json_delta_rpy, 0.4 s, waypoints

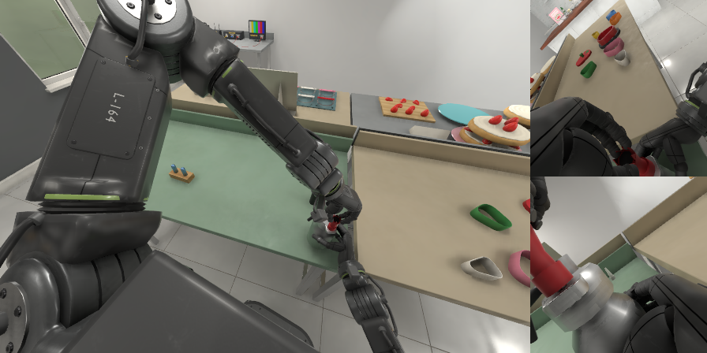R 421 -16 881, 33 92 -20, 94 -34 1, 66, tips 13 0 104, 18 79 105, 4 79 106, -10 79 102, -22 76 91. L 391 -29 1004, 0 0 -100, -47 88 0, 15, tips 14 -25 104, 20 -52 105, 5 -53 105, -8 -34 49, -18 -33 44. Base. Head 27 48. Camera 121 35 1399, 60 30 -75, 45 -89 0

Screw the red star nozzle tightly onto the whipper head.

{"right": {"position": {"x": 0.1, "y": -0.4, "z": -3.8}, "rotation": {"roll": -0.2, "pitch": 0.5, "yaw": -0.1}, "grip": 0.64, "thumb": {"thumb_x": -1.2, "thumb_y": 50.1, "thumb_z": -13.0}, "index": {"index_x": -1.3, "index_y": -28.4, "index_z": -2.0}, "middle": {"middle_x": -0.5, "middle_y": -15.1, "middle_z": -1.2}, "ring": {"ring_x": 0.1, "ring_y": -8.1, "ring_z": 0.1}, "little": {"little_x": 0.2, "little_y": -2.8, "little_z": 0.9}}, "left": {"position": {"x": 1.1, "y": -2.4, "z": -1.7}, "rotation": {"roll": -0.1, "pitch": -0.1, "yaw": -26.4}, "grip": 0.02, "thumb": {"thumb_x": -0.8, "thumb_y": -13.7, "thumb_z": -4.6}, "index": {"index_x": -1.6, "index_y": 6.2, "index_z": -1.7}, "middle": {"middle_x": 0.1, "middle_y": 6.7, "middle_z": -2.6}, "ring": {"ring_x": -1.0, "ring_y": -1.0, "ring_z": -1.7}, "little": {"little_x": 0.2, "little_y": -0.5, "little_z": -0.6}}}
